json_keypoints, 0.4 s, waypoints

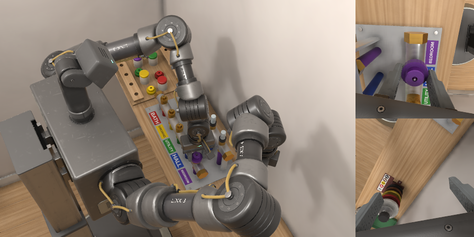R 405 -335 387, 0 0 -100, 76 65 0, 110. L 378 -78 121, 0 0 -100, -96 28 0, 41. Base. Camera -54 -722 1422, 28 51 -81, 87 -50 -1
{"right": {"points": [405.0, -334.8, 507.4, 355.2, -377.0, 387.6, 454.4, -293.0, 387.3]}, "left": {"points": [377.9, -78.0, 241.4, 349.0, -69.6, 121.4, 407.0, -86.7, 121.4]}, "base": [0.0, 0.0, 0.000]}

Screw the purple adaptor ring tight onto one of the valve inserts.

{"right": {"points": [405.5, -335.1, 507.0, 355.7, -377.4, 387.1, 454.9, -293.3, 386.8]}, "left": {"points": [378.3, -78.1, 240.3, 370.4, -54.5, 120.2, 387.7, -102.3, 120.4]}}
